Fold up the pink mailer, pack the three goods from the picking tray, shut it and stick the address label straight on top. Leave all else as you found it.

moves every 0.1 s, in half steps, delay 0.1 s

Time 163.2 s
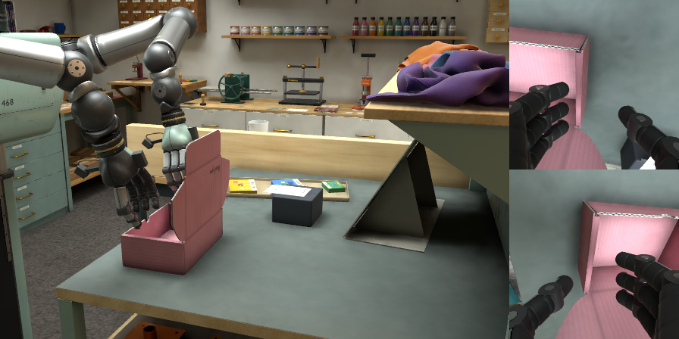C515 R440593498529594518507479598046t500467645i523531647m500531646r477531647e349504458 L456594565521597485528508596059t500539645i523462647m500462647r477462647e443498644

R472490403510482475500e409524459 Lt500513500i500488500m500488500r500488500
R482490442507488483500 Lt500513500i500488500m500488500r500488500
R493494485 Lt500513500i500488500m500488500r500488500
Lt500511500i500491500m500490500r500491500
Lt500507499
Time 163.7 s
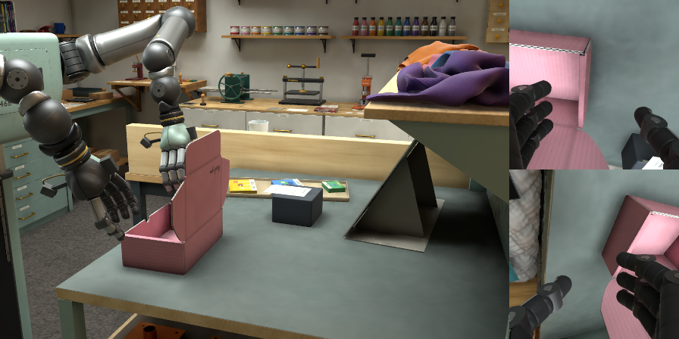C515 R436592482540588526494474596047t500467645i523532647m500532646r477531647e335507452 L456594564521597486528508596095t500556646i523444647m500444647r477444647e443498644

hold
hold
L494496498
R497496501 L493496500
L494496501
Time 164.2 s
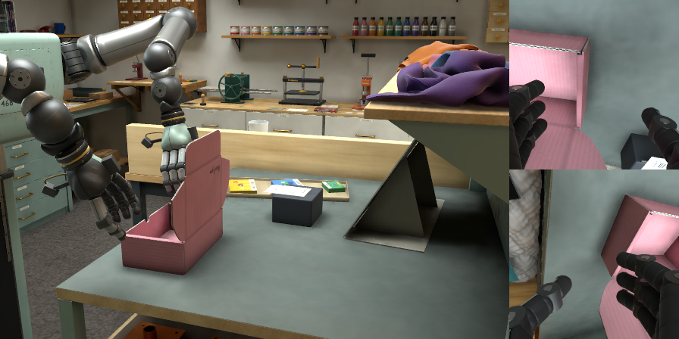C515 R436592482540588526494474597047t500467645i523532647m500532646r477531647e335507452 L456594563521597486528508596104t500561645i523441647m500440647r477441647e443498643

R499498502
hold
R499498502 L499500502
hold
R496498502 L496500502
R494498501 L493498503 B501501500
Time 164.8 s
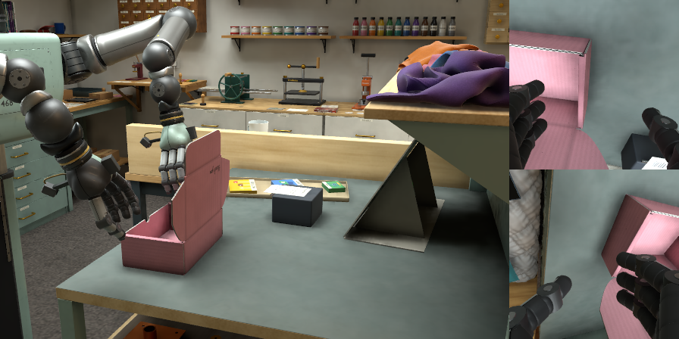C515 R436592482539588526494475597047t500467645i523532647m500532646r477531647e335507452 L455594563521597486528508596104t500561645i523441647m500440647r477441647e443498643

R492498502 L490498500 B503502500
R489498502 L490498500 B505503500
R486498500 L487500501 B507503500
R481498499 L483500500 B508504499
R478498500 L478500500 B509505499
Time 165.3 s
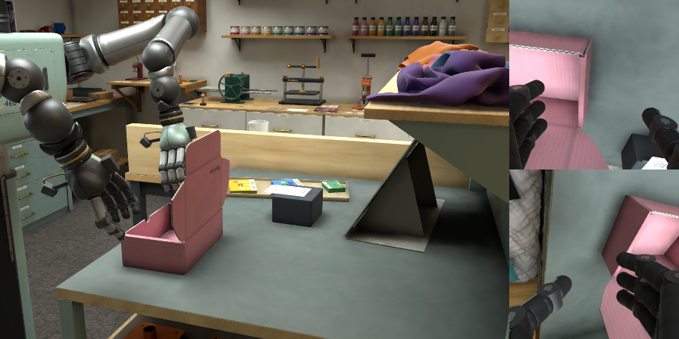C515 R436592482540588526494475597047t500467645i523532647m500532646r477531647e335507452 L455594563521597486528508596104t500561645i523441647m500440647r477441647e446497642

R476498500 L473498501 B510506500
R474498502 L473498501 B511507500
R473498501 L471498500 B512507500
R468498500 L470498498 B513507499
R468498497 L470498498 B513508499
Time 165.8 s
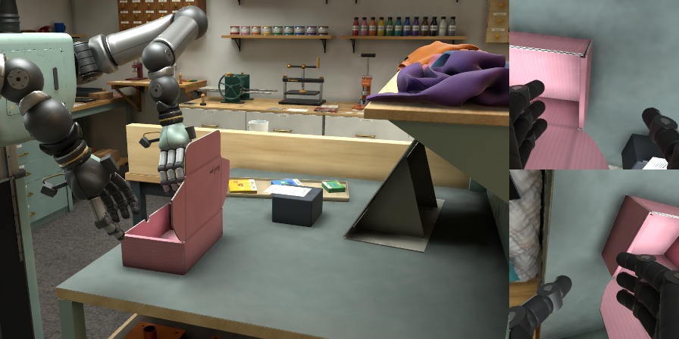C515 R436591482540588526494475597047t500467645i523532647m500532646r477531647e335509451 L455594563521597486528508596104t500561645i523441647m500440647r477441647e453497641

R466500496 L468498497e497494486 B513508500
R467498499 L466500501e496492485 B514508500
R467498502 L466500501 B514508500
R467498499 L465498498 B514509499
R470498498 L468498497500498500500 B514508499
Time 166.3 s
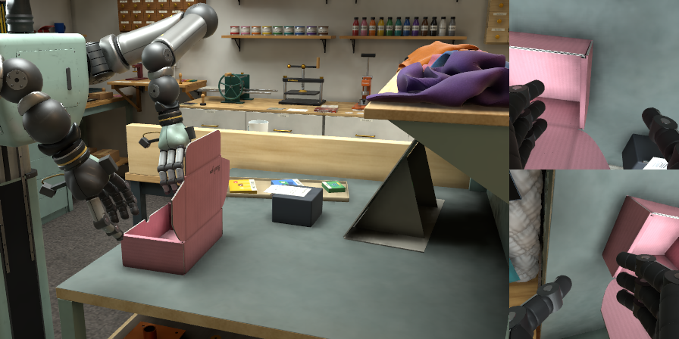C515 R436592482540588526494475597047t500467645i523532647m500532646r477531647e334511451 L455594563521597486528508596104t500561645i523441647m500440647r477441647e461495638

R468498500 L467498499 B514508499
R470500498 L468500500 B513508500
R471498500 L471500500 B512507500
R473496501 L473498501 B512506500
R474498499 L474498499 B511506500
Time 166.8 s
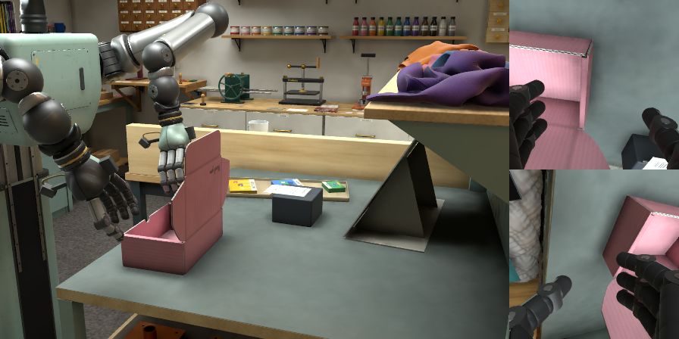C515 R436591482540588526495475597047t500467645i523532647m500532646r477531647e334514451 L455594563521597486528508596104t500561645i523441647m500440647r477441647e468495634

R477500499 L477498499 B509506500
R482498502 L480498501 B508505499
R483496503 L483498503 B507504499
R487498501 L487500501 B505503500
R490498500 L490500500 B504502500
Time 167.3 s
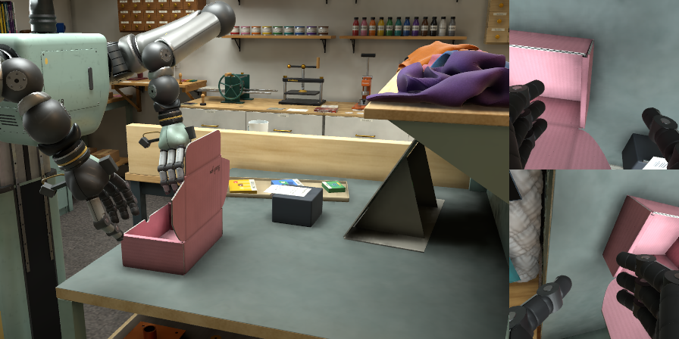C515 R436592482540588525495474597047t500467645i523532647m500532646r477531647e334516452 L455594563521597486528508596104t500561645i523441647m500440647r477441647e472494632

R492498502 L492498502 B503502500
hold
hold
hold
hold
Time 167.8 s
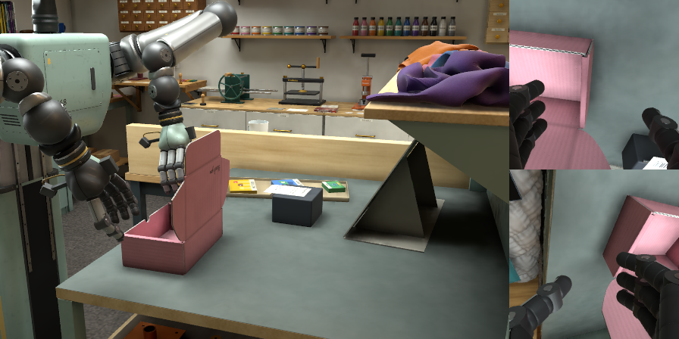C515 R436592482540588526495474597047t500467645i523532647m500532646r477531647e334517452 L455594563521597486528508596104t500561645i523441647m500440647r477441647e473494631

hold
hold
L525502556502510501500
L550506607502522501500
L560504631502528501500e504520670
L561502630503532502500e484520664
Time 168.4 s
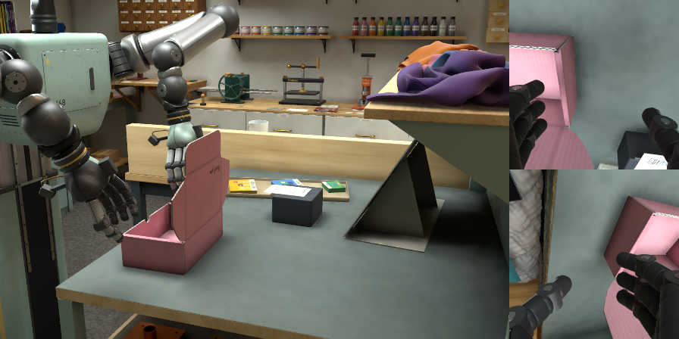C515 R436592481540588526495474596047t500467645i523532647m500532646r477531647e334516452 L462594577519597485538507592104t500561645i523441647m500440647r477441647e475497655

L568502620504536501500e471528659
L577504611506540502500e460536643
L587508603506544502500e456538618
L594510601506546502500e458534593
L595512602507548500500e465528568
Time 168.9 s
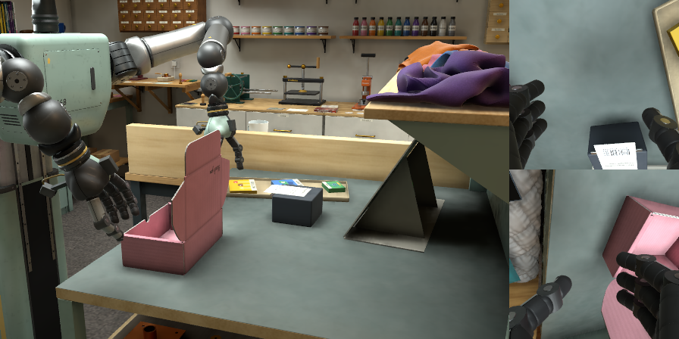C515 R436592482540588526495474597047t500467645i523532647m500532646r477531647e334517452 L483596607511598483568505573104t500561645i523441647m500440647r477441647e465506692

L594510601506546499500e473520542
L593510598504546501500
L595508599506548502500
L595510599507548500500
L591512594506544499500e514492480
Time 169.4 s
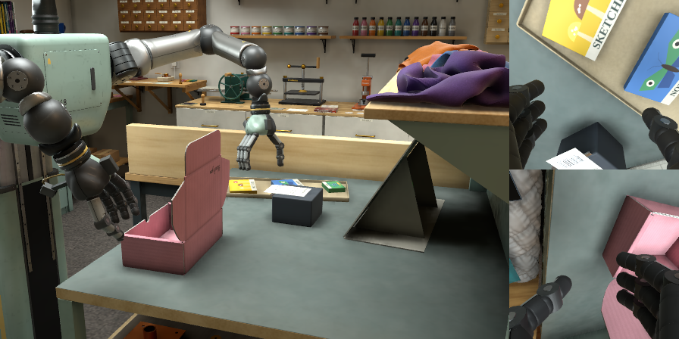C515 R436591482540588525495474597047t500467645i523532647m500532646r477531647e334517452 L510599634503599484593504537104t500561645i523441647m500440647r477441647e460510699

L575516578504526498500
L555516557502510497500
L528512534
hold
hold
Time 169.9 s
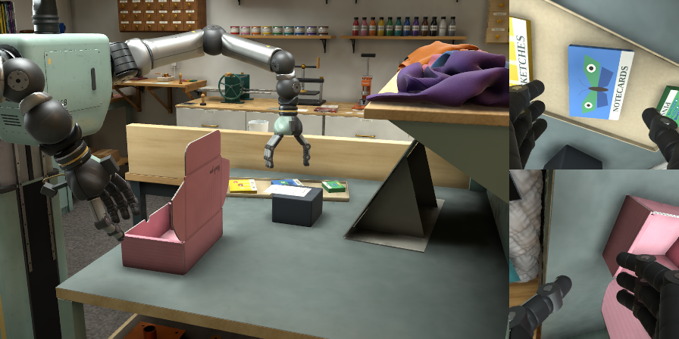C515 R436592482540588525495475597047t500467645i523532647m500532646r477531647e334517452 L525603649501599485598503521104t500561645i523441647m500440647r477441647e463510696

L497498498
hold
hold
L499500502
L501500503
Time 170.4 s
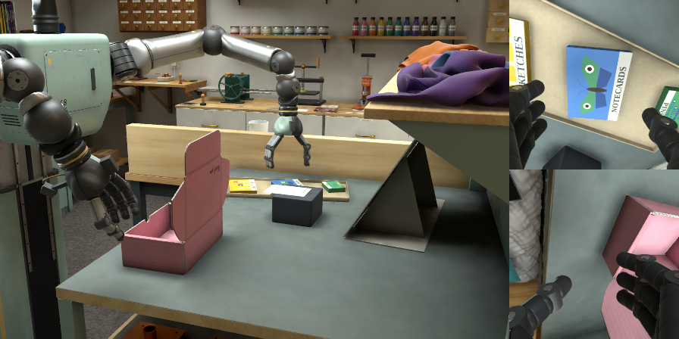C515 R436592482540588525495474597047t500467645i523532647m500532646r477531647e334517452 L525603649501599486598502521104t500561645i523441647m500440647r477441647e463510696

hold
hold
hold
L501522491e512520489
L504546483e519534484
L502556482e520530478
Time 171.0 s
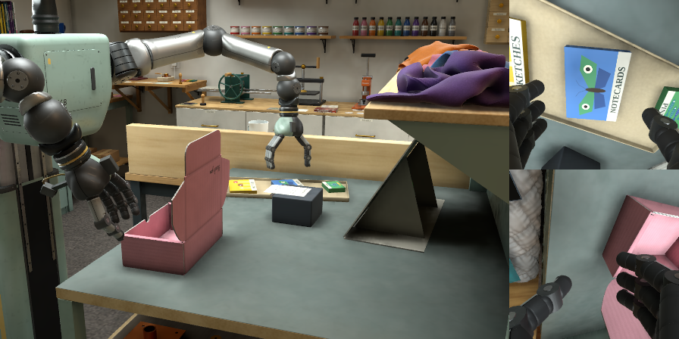C515 R436591482540588525495475597047t500467645i523532647m500532646r477531647e334516452 L526607648501599486598502521104t500561645i523441647m500440647r477441647e465514694

L503550485e517524478
L501538491
L498526499
L496522502
L496520502
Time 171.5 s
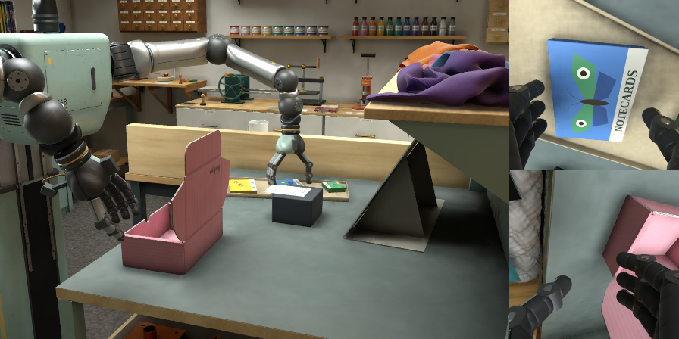C515 R436592482540588525495475597047t500467645i523532647m500532646r477531647e334516452 L527618645501599486598502521104t500561645i523441647m500440647r477441647e467518692

L497512501
hold
hold
hold
L497500501501500498500t500496500i500501499
Lt500493500i500505499m500504499r500504499
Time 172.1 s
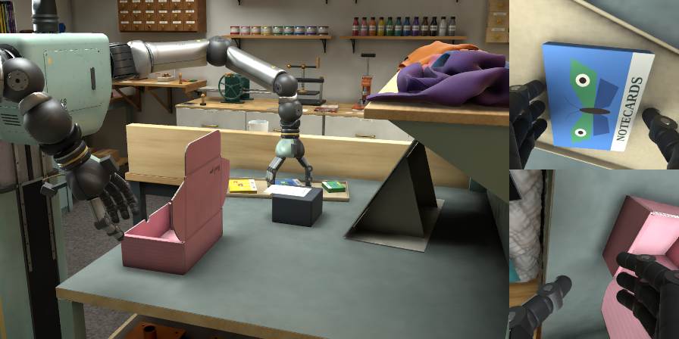C515 R436592482540588525495474597047t500467645i523532647m500532646r477531647e334516452 L527620645501599486598502521104t500561645i523440647m500440647r477441647e467519692

Li500508500m500507499r500507499
Lt500493501i500507501m500510500r500510500
Lt500493500i500507501m500505500r500505500
Li500507501m500505500r500505500
Lt500505500m500501500r500501500
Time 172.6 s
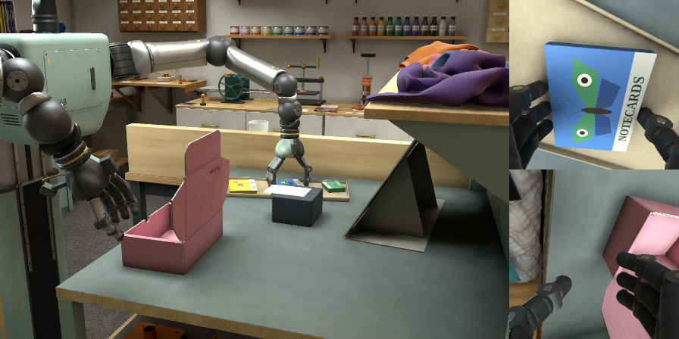C515 R436592482540588525495474597047t500467645i523532647m500532646r477531647e334516452 L527620645501599486598502521088t500553645i523444646m500448647r477448647e467519692

hold
Li500506500
hold
Lt500497500i500501500
Lt500488500i500504501m500504500r500505500
Lt500480500i500508501m500509500r500509500
Lt500477499i500512501m500512500r500512500
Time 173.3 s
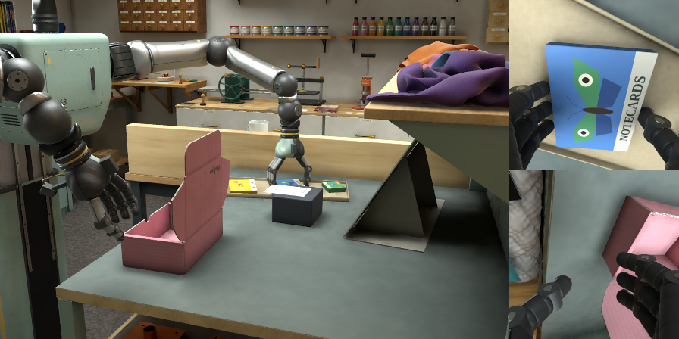C515 R436592482540588525495474597047t500467645i523532647m500532646r477531647e334516452 L527620645501599486598502521086t500553645i523448646m500449647r477450646e467519692

Lm500512500r500512500
Lt500480499i500513501m500514500r500514500
L502498501t500481499i500512500
L502488501t500482499i500511500m500513500r500513500
L500476500t500483499i500509500m500511500r500511500
L497460501t500485499i500507500m500509500r500510500
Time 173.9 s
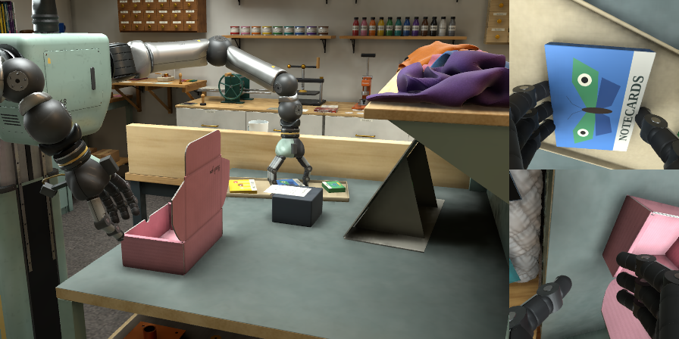C515 R436592482540588525495474597047t500467645i523532647m500532646r477531647e334516452 L527619645501599486598502521084t500552645i523450647m500450647r477451647e467518692

L496454499t500486500i500506500r500509500
L497468501t500488500i500505500m500508500r500508500
Lt500489500m500507500r500507500
Li500504500
Lt500490500m500506500
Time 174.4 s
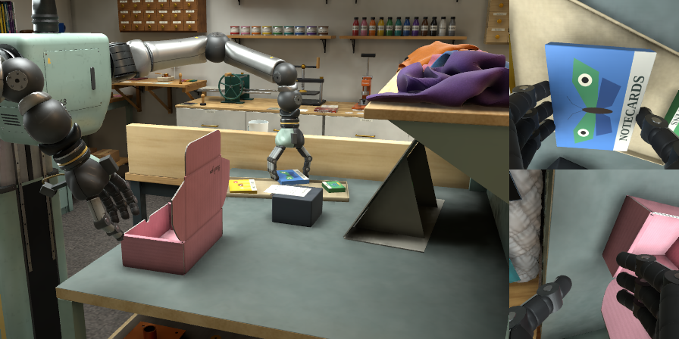C515 R436591482540588525495475597047t500467645i523532647m500532646r477531647e334516452 L527612645501599486598502521085t500553645i523450646m500450647r477451647e466516693

L497490501r500506500
L497456505t500490500
L492424502500498500500
L467432475500486500500i500503500
L437462447500474500500e488488514
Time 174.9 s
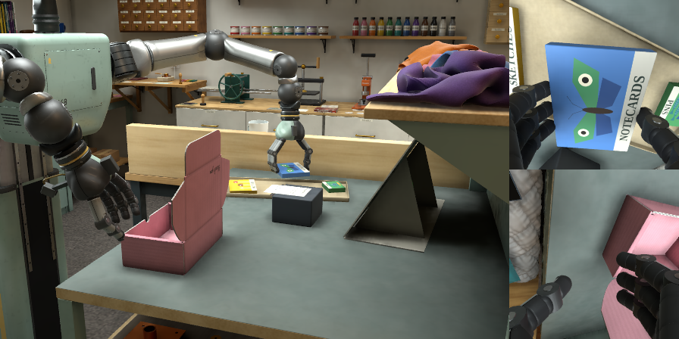C515 R436591482540588525495475597047t500467645i523532647m500532646r477531647e334516452 L526601645502599486597501523085t500553645i523450646m500450647r477451647e463512696

L419480427500466500500e492492509
L412486416499462502500e501492496
L409492413499460502500
L409490413500460500500
L408490415500460500500
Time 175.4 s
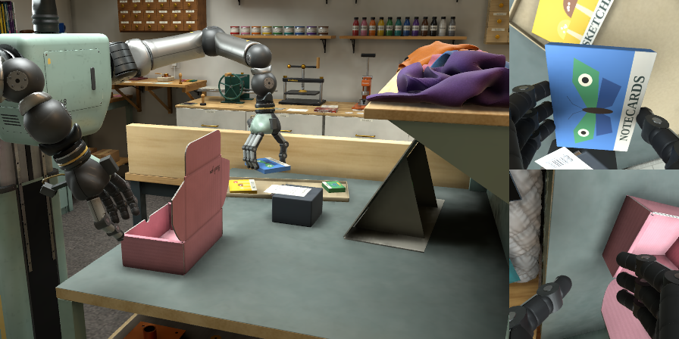C515 R436592482540588525495474597047t500467645i523532647m500532646r477531647e334517452 L503597624506599488584501554085t500553645i523450646m500450647r477451647e463511695

L410490416499460502500
L410490416499460502500e531464434
L411490414499460502500e532450415
L412490413498460499500e533460399
L414492410498462499500e529458384
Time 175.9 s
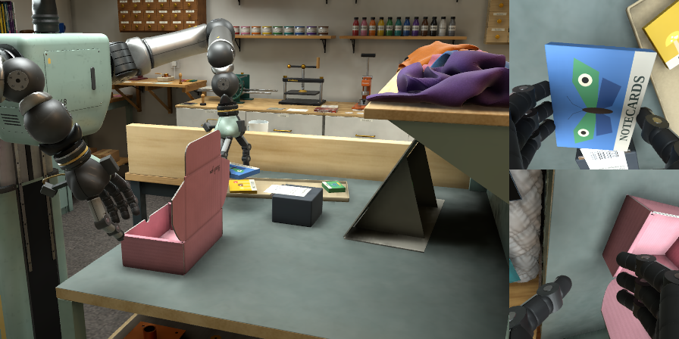C515 R436592482540588525495475597047t500467645i523532647m500532646r477531647e334516452 L479595601510599491559501581085t500553645i523450646m500450647r477451647e472502675

L426494403499466502500e520452368
L438496397499472502500e513466361
L442496390497476501500e504484360
L447498391497478501500e495494366
L458502396499484502500
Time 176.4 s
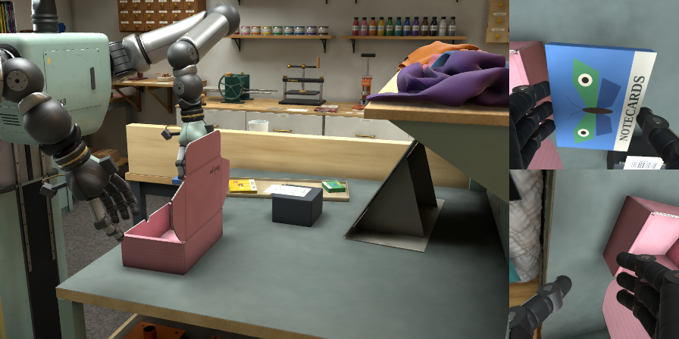C515 R436592482540588525495474597047t500467645i523532647m500532646r477531647e334516452 L460594574513599494534502594085t500553645i523450646m500450647r477451647e474494638

L475504403500490500500
L487506406
L491506407
L495508412e474512421
L496508417e470510426
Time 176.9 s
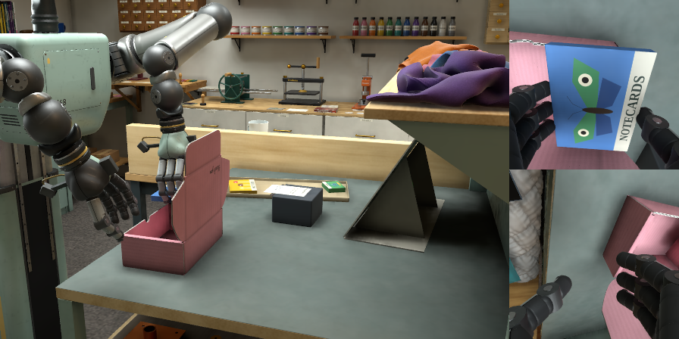C515 R436592482540588525495474597047t500467645i523532647m500532646r477531647e334516452 L454596546512599495528501596085t500553645i523450646m500450647r477451647e468497612

L499506427e473512437
L501506438e476514450
L500504464
hold
hold
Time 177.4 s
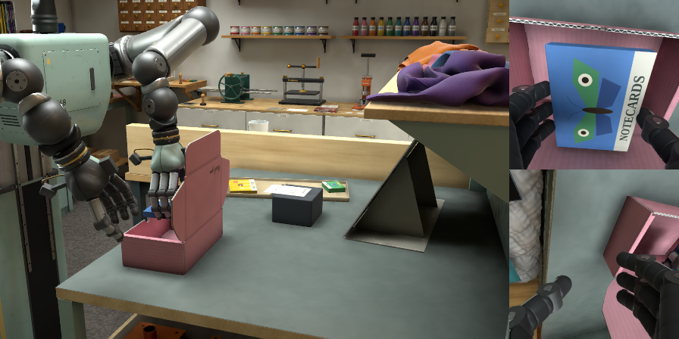C515 R436592482540588526495474597047t500467645i523532647m500532646r477531647e334516452 L454599530512599495528501596085t500553645i523450646m500450647r477451647e463499601

hold
L498498503498500499500
L499498502
L499510502
L501532503
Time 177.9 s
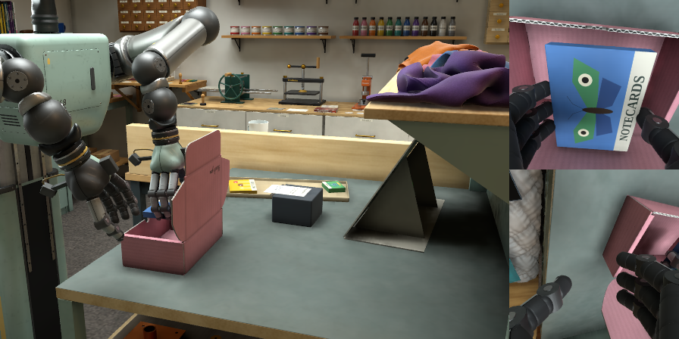C515 R436592482540588526495474597047t500467645i523532647m500532646r477531647e334516452 L454599530513599494528502596085t500553645i523450646m500450647r477451647e463500601

L499552504
L499562504
L501560503
L499556504
L498546503e500528490
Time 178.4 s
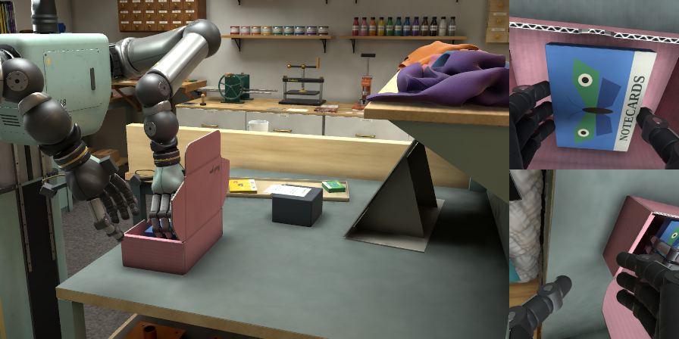C515 R436592482540588526495474597047t500467645i523532647m500532646r477531647e334516452 L455614531513599495528502596085t500553645i523450646m500450647r477451647e464510598

L498534503e498520492
L499520502e499514494
Le499506497
Lt500495500i500502500m500503500r500503500
Lt500499500i500499500m500499500r500499500
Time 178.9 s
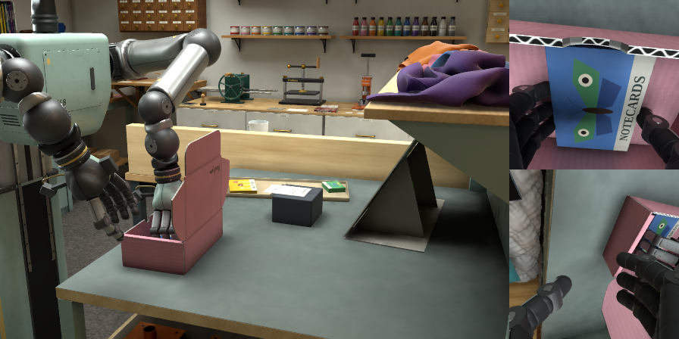C515 R436591482540588526495474597047t500467645i523532647m500532646r477531647e334516452 L454620531513599494528502596085t500553645i523450646m500450647r477451647e464513597

Lt500501500
Li500498500m500499500r500499500
Lt500501500m500499500r500499500
Li500497500m500498500r500498500
Lt500505500i500493501m500495500r500495500
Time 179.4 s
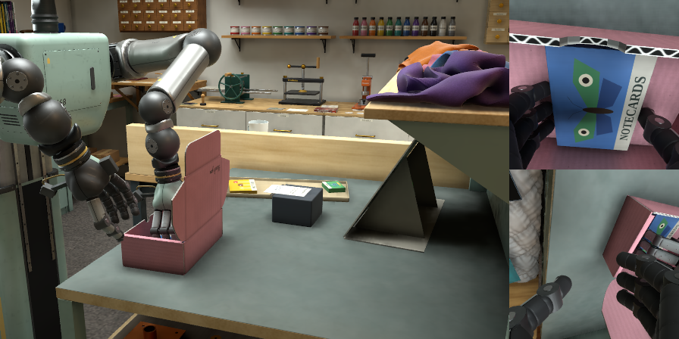C515 R436592482540588526495474597047t500467645i523532647m500532646r477531647e334516452 L454620531512599494528502596090t500556645i523449646m500449647r477449647e464513597

Lt500508500i500489501m500492500r500492500
Lt500506500i500488500
Lt500503500i500491500m500496500
hold
L499500504t500499500
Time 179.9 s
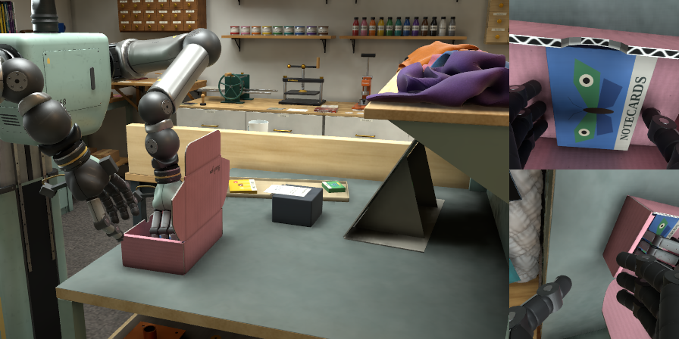C515 R436592482540588526495474597047t500467645i523532647m500532646r477531647e334516452 L454620530512599494528502596103t500561645i523436647m500441647r477441647e464513597

hold
Li500501500
Li500503500
Li500504500
Li500505500
Li500505500
L498494503i500505500
L498464503i500505501
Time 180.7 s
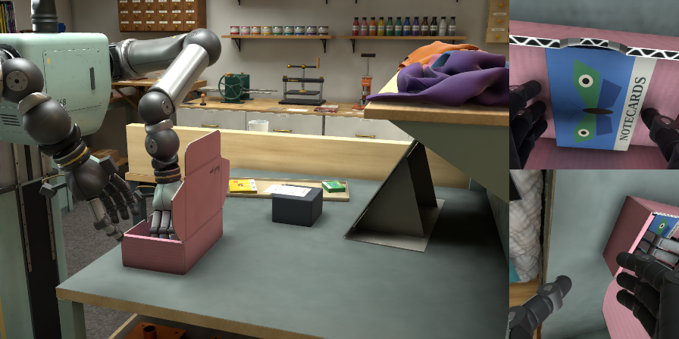C515 R436592482540588526495474597047t500467645i523532647m500532646r477531647e334516452 L454620531513599494528502596102t500561645i523440646m500441647r477441647e464513597

L495428507i500502501
L490396515
L486388531t500502500i500497500m500498500r500498500e500428536
L496420573t500504500i500495500m500495500r500495500e516442565
L508462612t500504500m500496500e535468594
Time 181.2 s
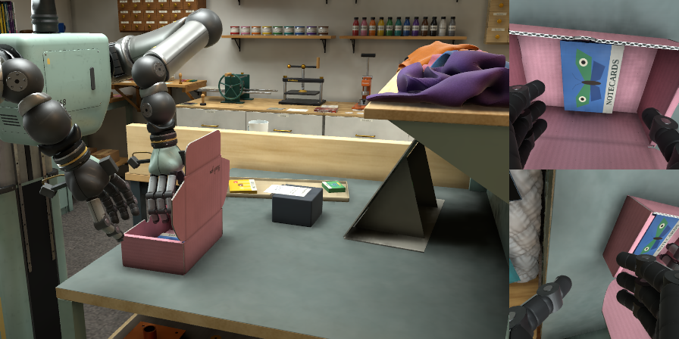C515 R435592482540588526495474596047t500467645i523532647m500532646r477531647e334516452 L453598538513599494528502596105t500562645i523440647m500439647r477439647e466498607

L515484634r500497500e542482616
L518488636501502503500e532486619
L523494632502514501500e527492630
L530498630502530501500e517500638
L540504629502544501500e507510653
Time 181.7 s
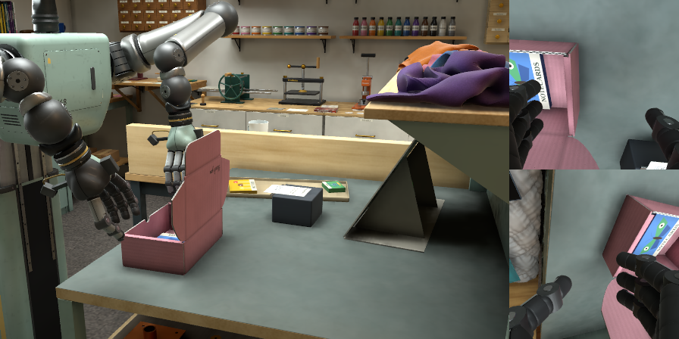C515 R436592482540588526495474597047t500467645i523532647m500532646r477531647e334516452 L459595573512599492539502592110t500565645i523437647m500437647r477437647e475494642

L548506628502552501500e493518658
L549510626502556501500e479528658
L549510626502558501500e464534655
L549510626500558500500e448538646
L549508623501558498500
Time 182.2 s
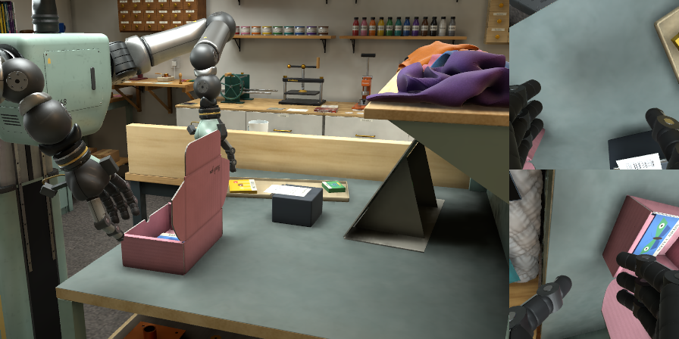C515 R436592482540588526495474597047t500467645i523532647m500532646r477531647e334517452 L473597607506599487579503561110t500565645i523437647m500437647r477437647e467502686

L550508624503558499500
L549510623502558501500
L548510620500556500500
L546510614501550498500
L538516596503530499500
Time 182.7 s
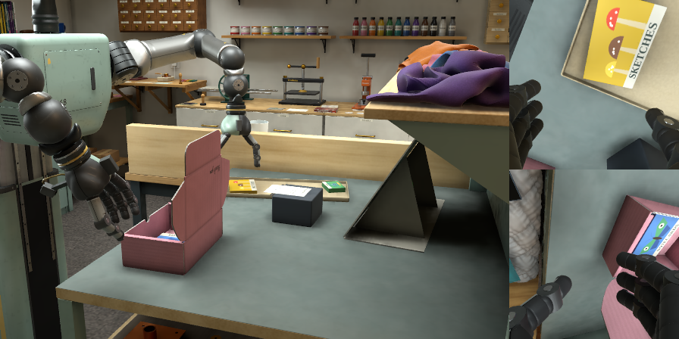C515 R436591482540588526495474597047t500467645i523532647m500532646r477531647e334517452 L487600639500599485599502514111t500565645i523437647m500437647r477437647e450515712

L526520571503510499500
L514512539
L504502512
hold
hold
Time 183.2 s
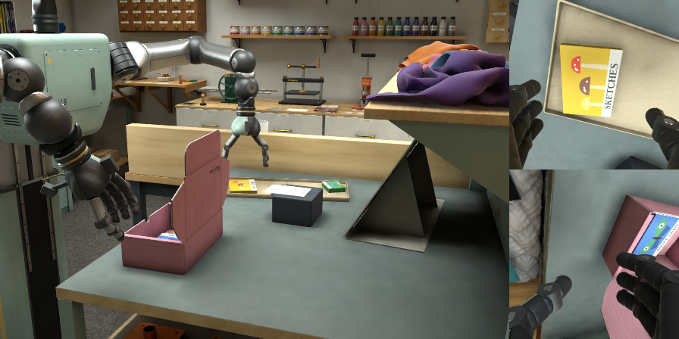C515 R436591482540588525495475597047t500467645i523532647m500532646r477531647e334517452 L491603649499599486600502509111t500565645i523437647m500437647r477437647e446519715

hold
hold
L501522491t500497501e513488487
L502546480t500498500i500501500m500501500r500502500e523494484
L503554478e526506479
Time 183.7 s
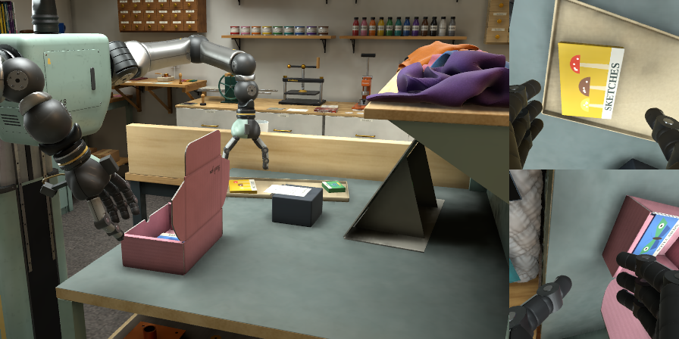C515 R436591482540588525495475597047t500467645i523532647m500532646r477531647e334516452 L492608647499599486600502509109t500563645i523437647m500437647r477437647e449518713

L501554481e523512484
L501540488e516514487
L499528497e508512496
L497524501
L497520501
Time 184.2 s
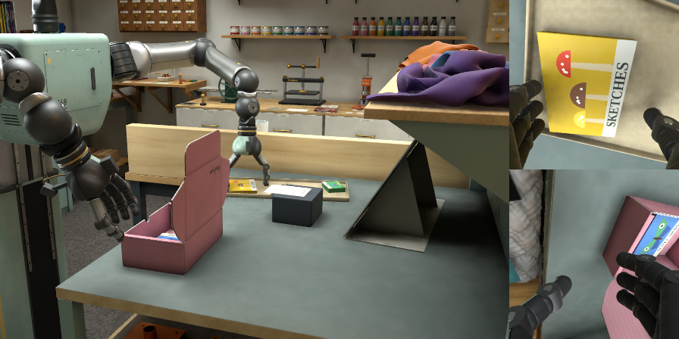C515 R436591482540588525495475597047t500467645i523532647m500532646r477531647e334516452 L492619644499599486600502510108t500563645i523438647m500438647r477438647e452521710

L499512502
hold
Li500501500
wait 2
Lt500501500i500502500
Lt500499500i500503500m500501500r500502500
Lt500496500i500506500m500504500r500505500
Lt500492500i500509500m500508500r500504500
Lt500489500i500512501m500510500r500499500
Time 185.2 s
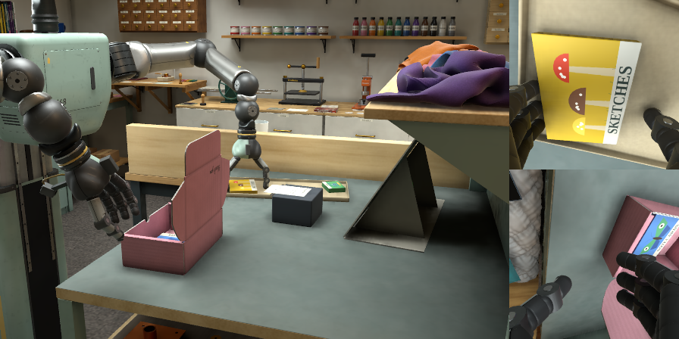C515 R436592482540588525495474597047t500467645i523532647m500532646r477531647e334516452 L492620644499599486600502510104t500562645i523439646m500440647r477441647e452521710

L497500501t500490500i500514501m500511500
Lt500491500i500507501m500510500
Li500506501m500505500
Lt500494500i500506500m500504500
Lt500506500m500499500
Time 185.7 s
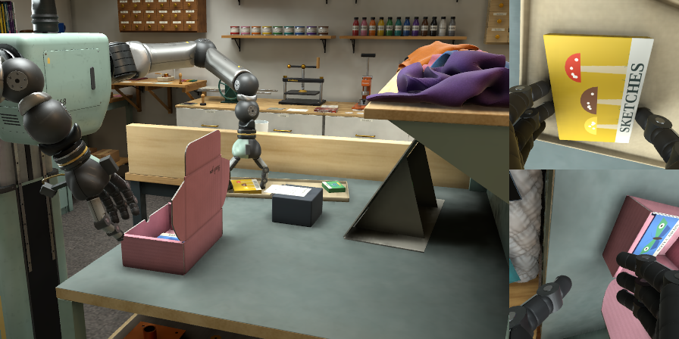C515 R436592482540588525495474597047t500467645i523532647m500532646r477531647e334516452 L492620644499599486600503510083t500552644i523447646m500451647r477439647e453521710

hold
Li500507501
Lt500496501i500504501m500503500r500502501
Lt500485501i500508501m500507500r500507501
Lt500477500i500512501m500511500r500511502
Lt500478499i500512500m500510500r500510501
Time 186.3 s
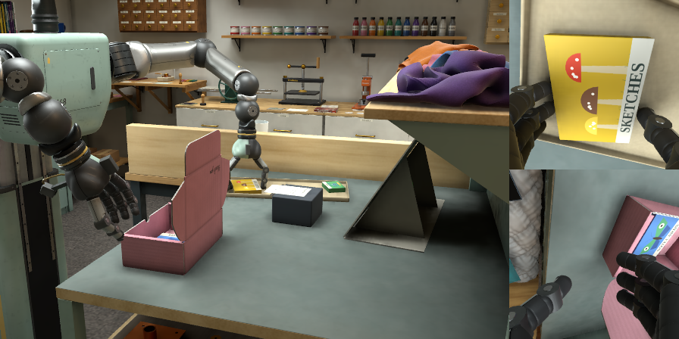C515 R436592482540588525495474597047t500467645i523532647m500532646r477531647e334516452 L492620644499599486600503510082t500552645i523450646m500453647r477443647e453521710

Li500512500m500512499r500507500
Li500513500m500514499r500504500
Li500514500m500516499r500503500
Lt500481498i500515500m500517499r500504500
hold
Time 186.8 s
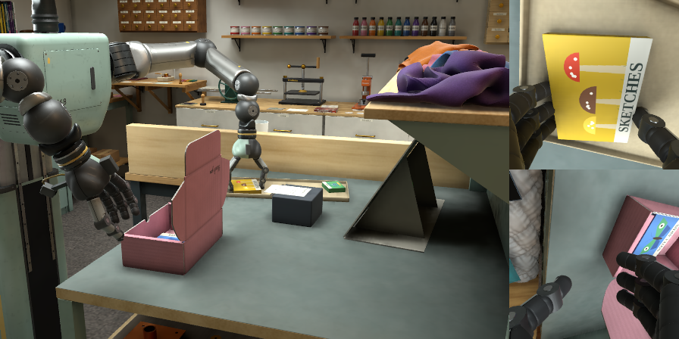C515 R436592482540588525495474597047t500467645i523532647m500532646r477531647e334516452 L492620644499599486600503510080t500549645i523451646m500452647r477452648e453521710

L499500502
L499490502
L499476502
L497460501
L497454501i500514500r500502500
L498468499
Lt500482499i500513500m500515500r500501500
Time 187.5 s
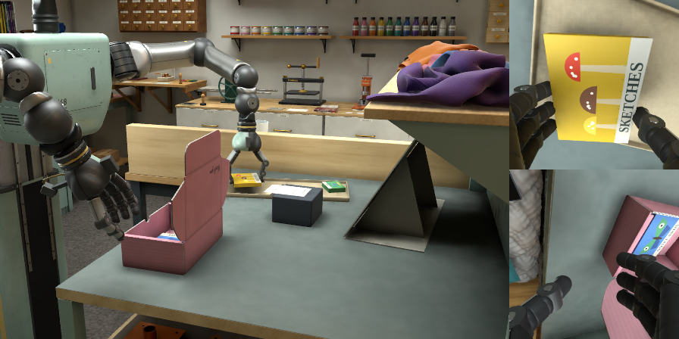C515 R436591482540588525495475597047t500467645i523532647m500532646r477531647e334516452 L492612644499599486600502510080t500549645i523451647m500452647r477452648e451520711

Lt500483499
hold
L498492503i500512500
L498458506
L496426499500496500500
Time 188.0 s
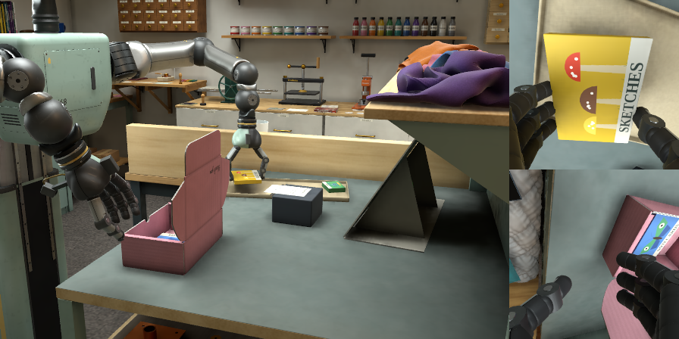C515 R436592482540588525495474597047t500467645i523532647m500532646r477531647e334516452 L492610644499599486600502510080t500550645i523451647m500452647r477452648e450520712

L483432469500480500500
L469458435500464500500e523472477
L462478411500452500500
L460484400500446500500
L456488395500444500500
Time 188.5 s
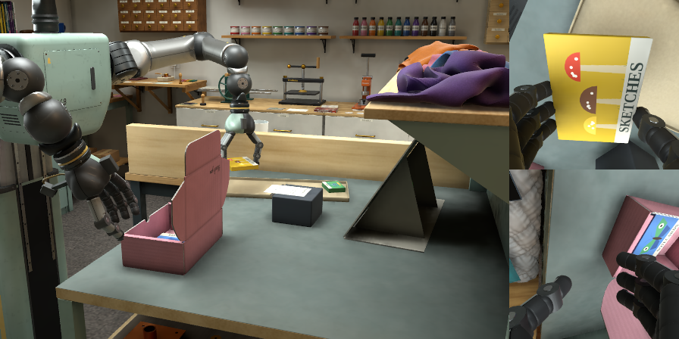C515 R436591482540588525495475597047t500467645i523532647m500532646r477531647e334516452 L486598630503599486593502538080t500550645i523451647m500452647r477452648e457513704

L456488395500444500500e562462409
L455488396500444500500e561460397
L455486396498444499500e555458385
L453488395498446499500e545448371
L455490396498452499500e533452363
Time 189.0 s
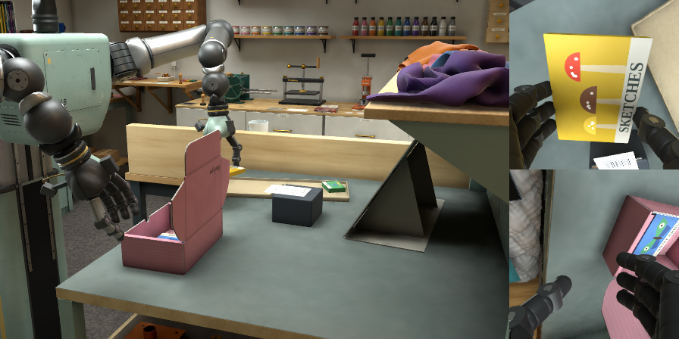C515 R436591482540588525495475597047t500467645i523532647m500532646r477531647e334516452 L474595602510599490562502578080t500550645i523451647m500452647r477452648e472501675

L450492393498460499500e525466362
L444496394499468502500e516482363
L443498393499472502500e498472358
L447498393497476501500e483468362
L465500399498484499500e481488380
